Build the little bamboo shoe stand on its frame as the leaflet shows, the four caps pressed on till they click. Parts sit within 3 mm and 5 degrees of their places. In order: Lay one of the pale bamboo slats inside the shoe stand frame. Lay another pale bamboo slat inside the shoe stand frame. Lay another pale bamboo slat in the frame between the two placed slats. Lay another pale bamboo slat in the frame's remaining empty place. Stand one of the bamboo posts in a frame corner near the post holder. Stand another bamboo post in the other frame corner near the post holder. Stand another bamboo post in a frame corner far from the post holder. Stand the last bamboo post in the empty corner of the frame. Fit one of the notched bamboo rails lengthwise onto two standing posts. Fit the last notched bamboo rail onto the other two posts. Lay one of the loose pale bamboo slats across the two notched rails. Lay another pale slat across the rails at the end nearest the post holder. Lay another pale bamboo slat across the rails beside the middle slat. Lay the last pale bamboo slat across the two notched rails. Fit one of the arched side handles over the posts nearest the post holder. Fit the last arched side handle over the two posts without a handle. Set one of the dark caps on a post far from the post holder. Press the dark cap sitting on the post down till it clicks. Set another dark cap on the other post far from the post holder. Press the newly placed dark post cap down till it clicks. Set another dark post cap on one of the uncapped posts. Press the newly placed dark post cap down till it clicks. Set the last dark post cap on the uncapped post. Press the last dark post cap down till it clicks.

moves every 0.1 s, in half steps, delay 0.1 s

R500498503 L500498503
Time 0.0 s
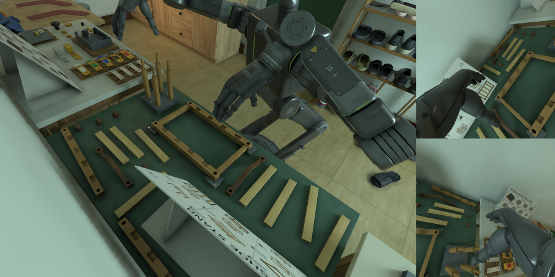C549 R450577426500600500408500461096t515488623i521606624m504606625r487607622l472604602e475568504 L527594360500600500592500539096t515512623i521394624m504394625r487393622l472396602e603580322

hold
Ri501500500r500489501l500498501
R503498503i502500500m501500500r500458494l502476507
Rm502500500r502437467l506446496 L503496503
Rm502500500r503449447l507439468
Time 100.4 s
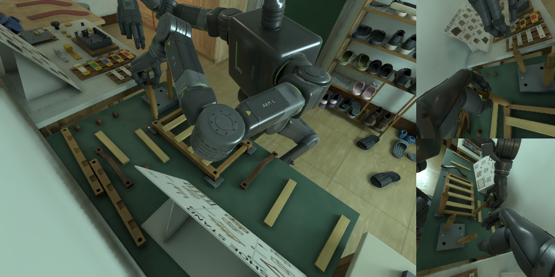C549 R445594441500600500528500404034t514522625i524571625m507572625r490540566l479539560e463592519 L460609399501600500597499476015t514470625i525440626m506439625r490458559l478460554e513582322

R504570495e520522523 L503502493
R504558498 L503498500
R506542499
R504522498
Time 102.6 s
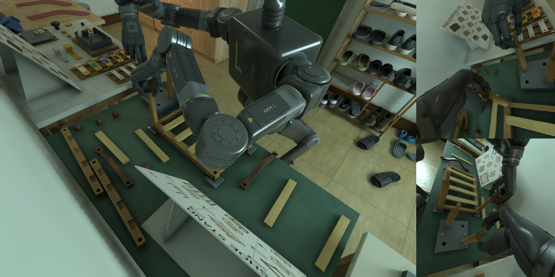C549 R446609440500600500528500404034t514522625i524571625m507572625r490540566l479539560e466596523 L459615398499600501597501476015t515470625i524439626m506439625r490458559l478460554e514586320

L507510498
L505508497502500501500t501493498
hold
hold
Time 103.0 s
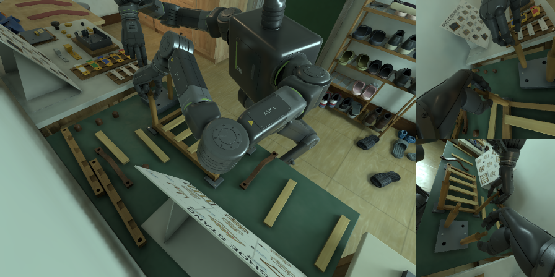C549 R446609440500600500528500404034t514522625i524571625m507572625r490540566l479539560e466596523 L460617397498600501597503476015t515470624i524440626m506440625r490458559l478460554e515588319

hold
R501510498 Lt501495499i499504499
R501522498 L503500500t500499500i500501500m500501500
R503534500 Lt500501500i500499500m500499500
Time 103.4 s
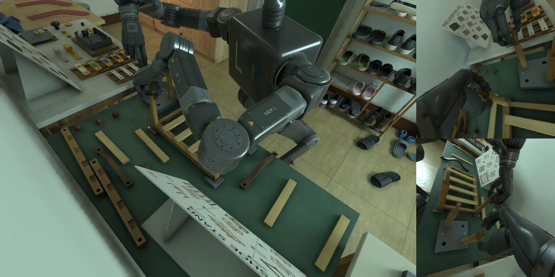C549 R445611440500600500528500404034t514522625i524571625m507572625r490540566l479539560e467597523 L460617397498600502597503476016t515470624i524439626m506440625r490458559l478460554e515588319

R503536500 Lt500502500i500498500m500498500
R503532500 Lt500502500i500498500m500497500
R503522500500500503500t501505500i500497500m500497500 Lt500503500i500497500m500497500
R503514497t501507500i500495500m500495500 Lt500506500i500491500m500493500r500500502l500500502
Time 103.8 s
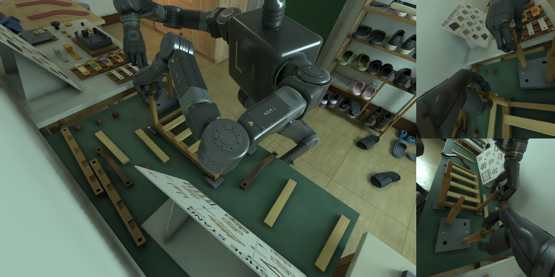C549 R445618440500600500528500404034t514522625i524571625m507572625r490540566l479539560e469599525 L460617397498600501597502476020t514472625i524437626m506437625r490458559l478460554e515588319

R503506497i500495500m500495500 Li500491499m500492500r500502503
Rt500506500i500494500m500495500 Li500494499r500502504
R503498500t500505500i500495500m500495500 Lt501501500r500502503l500500502
Rt500506500i500494500m500495500 Lr500500502
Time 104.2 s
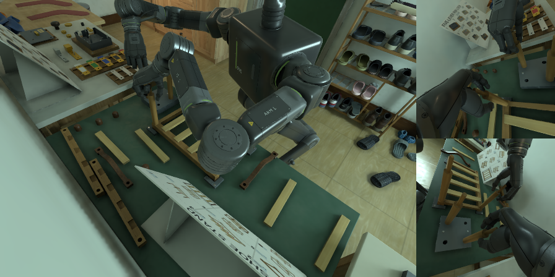C549 R445619440499600500528500404020t515530625i524564626m507565625r490540566l479539560e469599525 L460617397498600501597502476034t514478625i524429625m506429625r490460562l478460556e515588319

Rt500501500i499496500m500495500 Lr500500502
Rt500501499i499500500m500497500 Lr500500502l501500502
Rt500507498i499497499m500498499l500500499
Rt501511497r500500497l500500497 Lr500499502
